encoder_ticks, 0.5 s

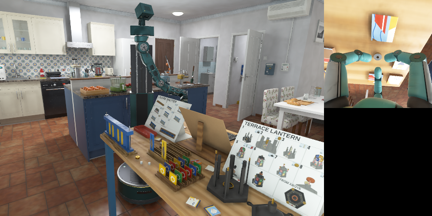R joints -99 22 50 -40 -79 -74, 83 401 22, -1 2 -100, -100 -8 1, 34, tips 0 -25 137, 22 13 136, -22 13 137. Torso joints 837. Base. Camera 1818 -96 589, -96 15 -25, 15 99 2
918,2295,2622,1591,1154,1203,34,0,-25,137,22,13,136,-22,13,137,837,0,0,2048

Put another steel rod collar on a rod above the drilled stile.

927,2328,2497,1585,1245,1264,34,0,-26,137,21,12,137,-22,13,137,837,0,0,2048
